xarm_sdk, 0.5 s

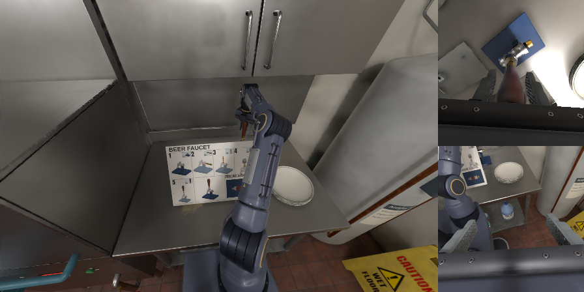R 280 -170 424, 17 81 -56, 98 -20 0, 110. L 196 752 213, 0 0 -100, 74 -67 0, 46. Base. Head 84 42. Camera -20 85 707, 8 74 -67, 99 -10 0
right.set_servo_cartesian([280.4, -170.4, 424.5, -179.9, -55.9, 78.3])
right.set_gripper_position(850)
left.set_servo_cartesian([195.8, 752.5, 213.3, -180.0, 0.2, 47.9])
left.set_gripper_position(352)
base.move(0.0, 0.0, 0.0)
head.move(84.0, 42.0)

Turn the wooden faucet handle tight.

right.set_servo_cartesian([280.3, -170.5, 424.5, -179.9, -56.0, 78.4])
left.set_servo_cartesian([195.8, 751.8, 213.2, -180.1, 0.3, 37.1])
left.set_gripper_position(0)
